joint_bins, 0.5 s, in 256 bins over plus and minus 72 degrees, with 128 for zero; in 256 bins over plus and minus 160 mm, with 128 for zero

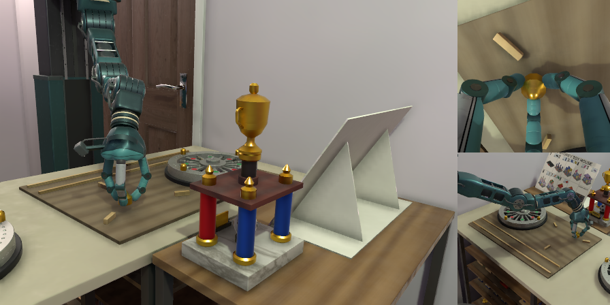R joints 29 55 39 -15 -57 -157, 621 -325 47, 0 0 -100, -66 75 0, 26, tips 0 -21 152, 18 11 152, -18 10 152. Torso joints 603. Base. Camera 1260 -828 353, -56 79 -24, 81 59 5

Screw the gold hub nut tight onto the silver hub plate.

128 128 130 128 126 127 19 128 128 128 128 128 128 128 128 128 163 128 128 128
